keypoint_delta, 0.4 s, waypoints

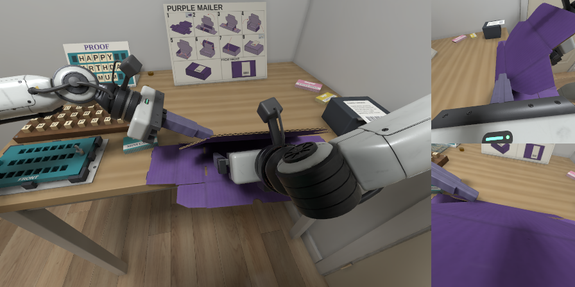R 71 322 295, -12 66 74, 99 0 17, 128. L -21 279 321, 83 54 13, 16 0 -99, 0. Base. Head 4 44. Camera 341, 0 69 72, 100 0 0

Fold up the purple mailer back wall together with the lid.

R501509501501511491501511491 L477490542487520492485520500 B500500500 E500500
